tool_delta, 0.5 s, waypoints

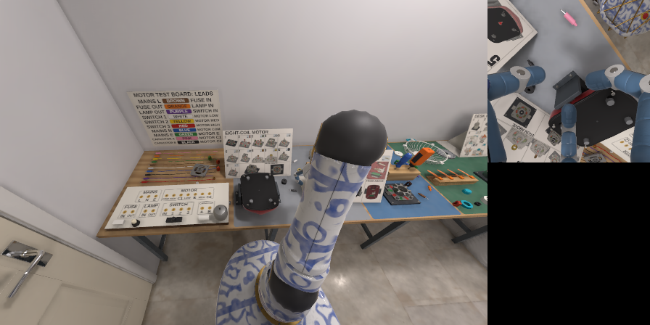R 287 605 441, 0 100 -1, -93 0 -36, 45, tips 0 -36 138, 24 14 133, -24 14 133. Base. Head -15 45. Camera 1612, 0 71 71, 100 0 0

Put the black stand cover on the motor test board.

R461608533500499494484t500506496i494496498m506497498 E501500
